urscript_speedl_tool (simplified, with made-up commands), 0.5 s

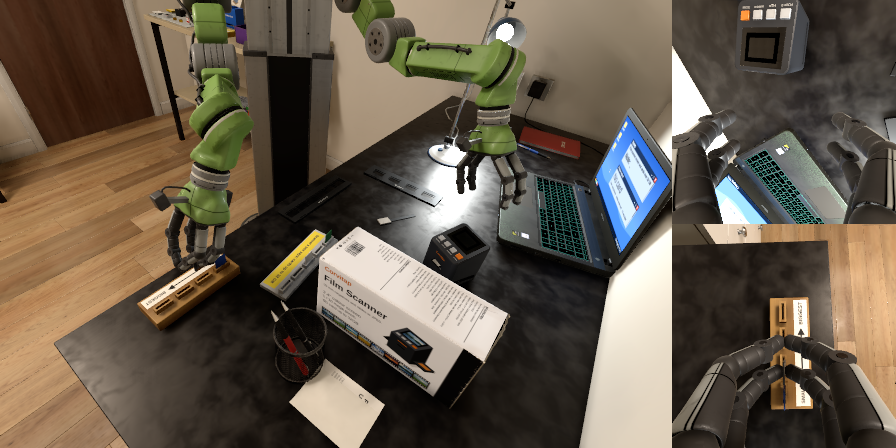R -225 471 413, -27 90 -35, -79 0 61, 0, tips 18 -6 146, 18 7 146, -18 7 146, -18 -8 146. L 365 409 597, 19 94 -28, -42 34 84, 100, tips 18 58 146, 18 -58 147, -18 -58 147, -18 58 147. Base. Camera 1303, 5 66 75, 100 -8 0

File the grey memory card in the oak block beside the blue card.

right: speedl(in_tool([-0.025, -0.001, 0.052, 0.02, 0.00, 0.01]), a=5)
right: rq_move(254)
right: set_thumb([0.000, 0.000, 0.000])
right: set_index([0.000, 0.000, 0.000])
right: set_middle([0.000, 0.000, 0.000])
right: set_ring([0.000, 0.000, 0.000])
left: speedl(in_tool([0.000, 0.000, 0.000, 0.00, 0.00, 0.00]), a=5)
left: rq_move(53)
left: set_thumb([0.000, 0.000, 0.000])
left: set_index([0.000, 0.000, 0.000])
left: set_middle([0.000, 0.000, 0.000])
left: set_ring([0.000, 0.000, 0.000])
set_base([0.000, 0.000, 0.000])
